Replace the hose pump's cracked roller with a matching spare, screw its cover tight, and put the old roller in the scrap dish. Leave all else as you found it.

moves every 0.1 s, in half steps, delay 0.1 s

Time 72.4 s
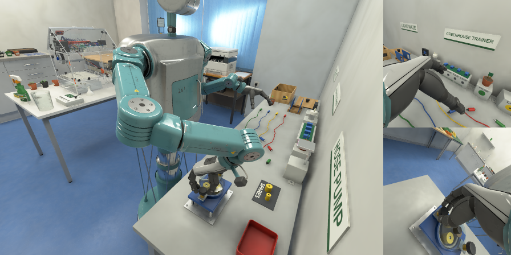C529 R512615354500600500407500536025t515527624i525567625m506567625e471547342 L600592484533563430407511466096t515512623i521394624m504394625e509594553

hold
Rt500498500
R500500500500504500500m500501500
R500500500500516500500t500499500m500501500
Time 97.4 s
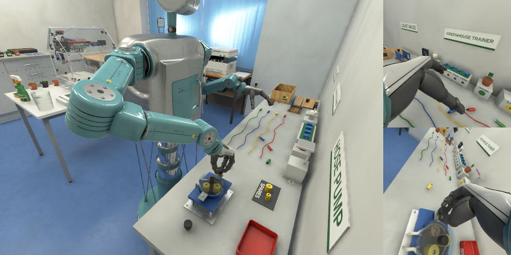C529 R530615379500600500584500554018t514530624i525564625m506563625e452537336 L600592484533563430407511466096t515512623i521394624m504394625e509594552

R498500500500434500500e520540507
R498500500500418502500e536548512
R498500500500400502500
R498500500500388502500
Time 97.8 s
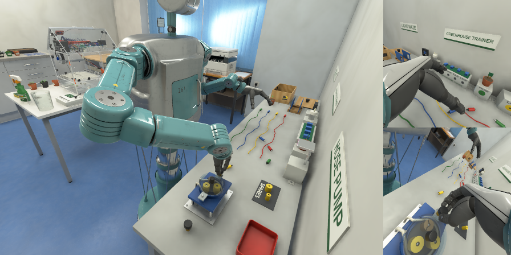C529 R530615379500600500548500588018t515531624i525564625m506563625e457543337 L600592484533563430407511466096t515512623i521394624m504394625e509594552

R498500500500386500500e596510530
R498500500500386500500
R498498500498386500500t504524491i497485495
R498498500498386500500e587490545
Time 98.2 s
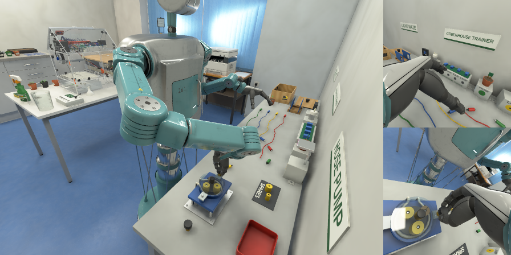C529 R531615379500600501470500595018t514530624i525564625m506563625e476547343 L600592484533563430407511466096t515512623i521394624m504394625e509594552

R498500500498390500500t504521493i497488497m500489496e579482545
R498498499498412500500t501509498i499495499m500496499
R498498499498440500500t499500500i501500500m500501500
R500500498500468500500t499499500i501501500m500502500
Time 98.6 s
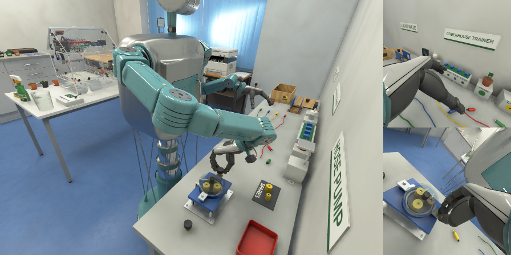C529 R531615379500600500413500549019t515529624i524564626m506563625e491545352 L600592484533563430407511466096t515512623i521394624m504394625e509594552

R500500498i500502500m500502500
Rt500499500i500503500m500502500
Rt500496500i500505500m500505500
Rt501494499m500507499
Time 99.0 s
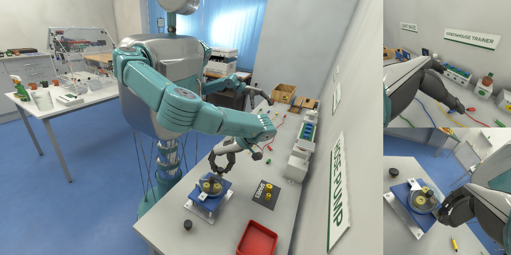C529 R530615379500600500407500536023t514527625i525566626m505565626e493544353 L600592484533563430407511466096t515512623i521394624m504394625e509594552

Rt501496500i499503500m501505500
Rm501502500
R500500500500508500500
R500502500500522500500
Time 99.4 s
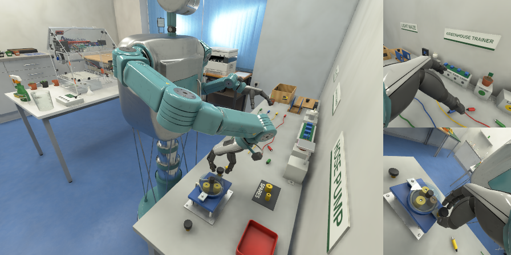C529 R530615379500600500407500536033t514522624i524570626m506571625e493544353 L600592484533563430407511466096t515512623i521394624m504394625e509594552

R500502500500546500500e480500484
R500500500500578500500
R500500500500602500500
R500500498500612500500e419502454
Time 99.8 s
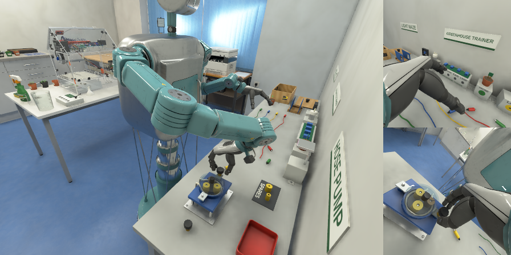C529 R530615379500600500424500565033t514522625i524570626m506571625e488545350 L600592484533563430406511466096t515512623i521394624m504394625e509594553

R500500498500614500500
R500500498500614498500
R498500500501612498500e403490466
R498500500501612498500
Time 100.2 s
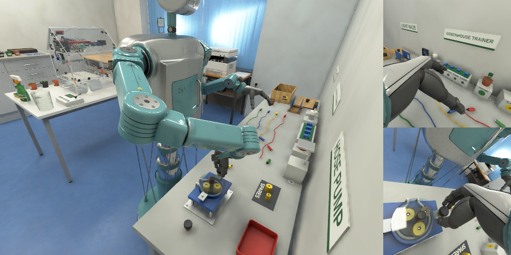C529 R530616379500600499495501600033t514522625i524570626m507571625e470545341 L600592484533563429406511466096t515512623i521394624m504394625e509594553

R498500500502606500500
R498500500502590500500
R498498500500576500500t501501500
R499500502500570500500
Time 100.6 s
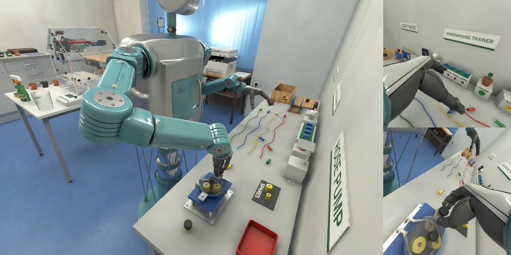C529 R530616379499600499564501577033t514522625i524570626m507571625e454542337 L600592484533563430406511466096t515512623i521394624m504394625e509594553

R499500504502570500500e463522501
R499500504502572500500e461552508
R500500500500576500500e468568514
R501500498498590499500
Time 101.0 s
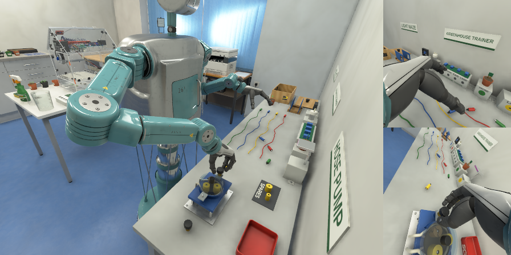C529 R530616379499600500593501537032t515523624i524570626m507571625e447546337 L600592484533563430406511466096t515512623i521394624m504394625e509594553

R501500498498602499500
R504498499500610498500
R504498501500614498500t500503500i500495500m500497500
R502500501500614498500t500505500i500493500m500495500
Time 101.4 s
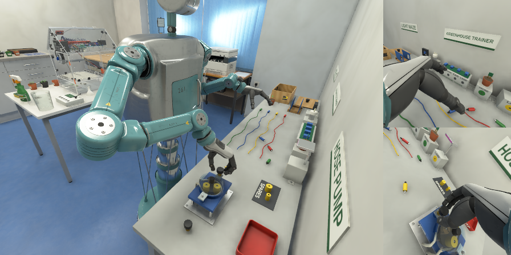C529 R530615379499600500595501468032t515523624i524570626m507571625e449559341 L600592484533563430407511466096t515512623i521394624m504394625e509594552

R500500502498608500500t500505500i500493500m500495500
R500500500498584500500t500505500i500493500m500495500
R500500502499554502500t500505500i500498499m500495500e549526531
R498502500499526502500t500500499m500494500
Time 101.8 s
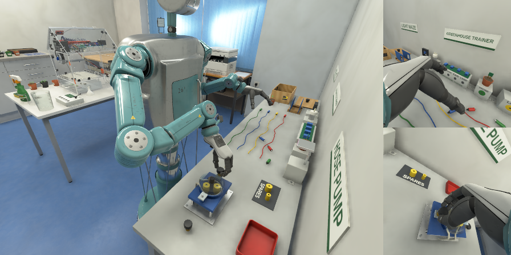C529 R530615379501600501549500413022t515528625i524565626m506566626e464572351 L600592484533563430407511466096t515512623i521394624m504394625e509594552

R498502500499506502500t501504499i499494499m500498499
R498502500498486500500t501509497i498491498m500496497
R500502500500464500500t501515496i498489497m499494497
R500502500500432502500t501517495i498488496m499493497
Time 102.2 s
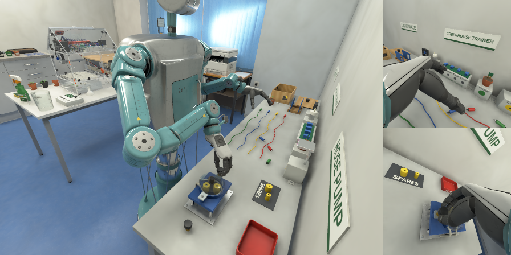C529 R530615379500600500541500409020t515528624i525564626m507564625e466573352 L600592484533563430407511466096t515512623i521394624m504394625e509594552

R498500500500404502500i498489497
R498500500500388500500m500495498e416430451
R498500500500386500500
R496502501502388501500
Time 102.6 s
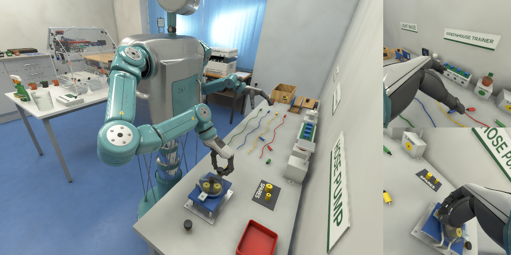C529 R530615379500600500586500449019t515529624i524563626m506563625e453563343 L600592484533563430406511466096t515512623i521394624m504394625e509594553

R498502500502390501500e465432476
R498502499502402500500
R498500499502416500500
R498500499500422500500
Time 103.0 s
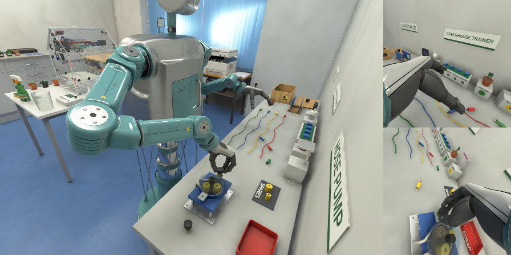C529 R530615379500600500597501523019t514530624i524564626m506564625e445550338 L600592484533563430407511466096t515512623i521394624m504394625e509594552

R500502498500424500500
R500502498500422500500
R500502498500420502500
R500500498500408502500
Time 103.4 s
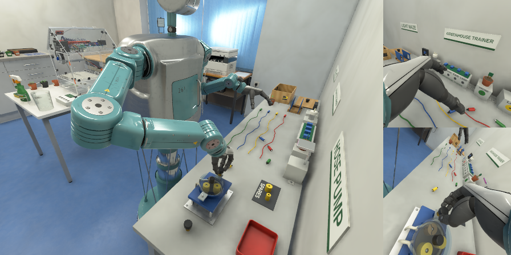C529 R530615379500600500571500571019t514530624i524564626m506564625e451546337 L600592484533563430407511466096t515512623i521394624m504394625e509594552

R500500500500394500500e580510515
R500500500500386500500t502514496i498488496m500493497
R500500500500386500500
R500500500500386500500e598502538
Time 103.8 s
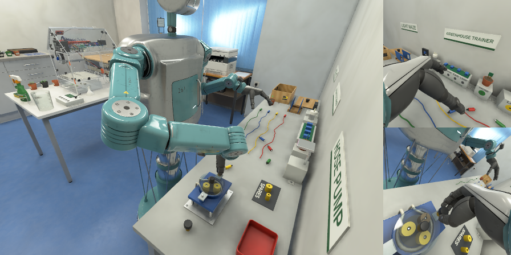C529 R530615379500600500506500600019t514530624i524563626m506564625e466548340 L600592484533563430407511466096t515512623i521394624m504394625e509594552

R500500500498386500500t503513497i498490497m500495498
R500500500498388500500t502511498i499491498m500496499e587484543
R500500500498392500500t502508498i499493498m500497499
R500500500500416500500t500503499i500498499m500499499
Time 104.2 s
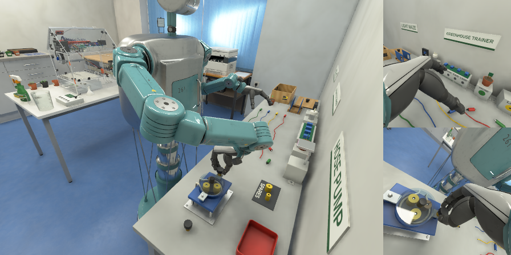C529 R530615379500600500431500573019t515529624i524563626m506563625e485548348 L600592484533563430407511466096t515512623i521394624m504394625e509594552

R500500500500446500500t499500500i500501500m500501500e529490520
R500500500500476500500t499499500m500502500
R500500500500492500500t499499500i499502500m500502500
Rt500498500i499502500m500503500
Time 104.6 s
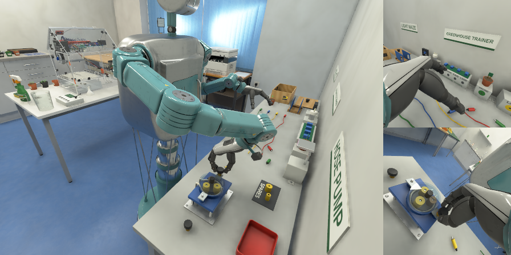C529 R530615379500600500407500537022t514527625i525565626m506565625e492546353 L600592484533563430407511466096t515512623i521394624m504394625e509594552

Rt500495499i499507499m500505500
hold
Rt501498500
Ri500501500
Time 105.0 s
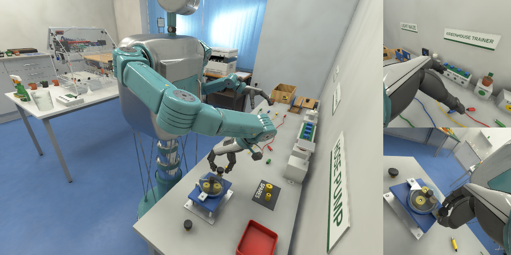C529 R530615379500600500407500536031t514523624i524570626m506569625e492546353 L600592484533563430407511466096t515512623i521394624m504394625e509594552

R500500500500510500500
R500502500500526500500
R500502498500554498500
R500500498500586498500
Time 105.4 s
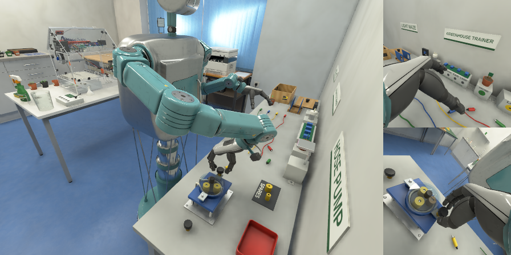C529 R530615379500600500410500544033t515523624i524571626m506570625e491546352 L600592484533563430407511466096t515512623i521394624m504394625e509594552

R500500498500606500500e432504459
R500500498500612502500
R500500498500612500500
R498500500502612500500e402496462
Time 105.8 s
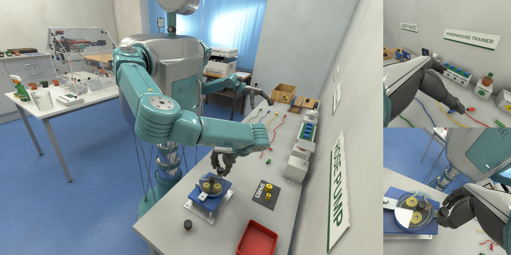C529 R530615379500600499459500591032t515523624i524571626m506570625e478548345 L600592484533563430406511466096t515512623i521394624m504394625e509594553

R498500499501612498500
R500500498500612498500
R500500500500604500500
R499498502502590500500e446478489
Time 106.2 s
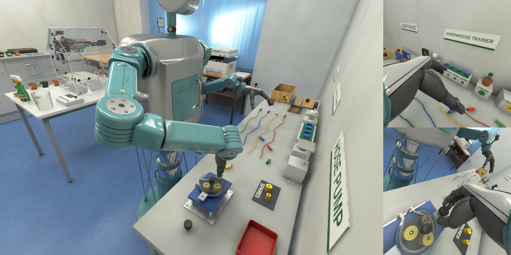C529 R530615378500600499538501592032t515523624i524571626m506570625e459546338 L600592484533563430406511466096t515512623i521394624m504394625e509594553

R499500502502578500500
R499500502502576500500e461510499
R499500502502576500500e459542508
R499500502500578500500e462562513
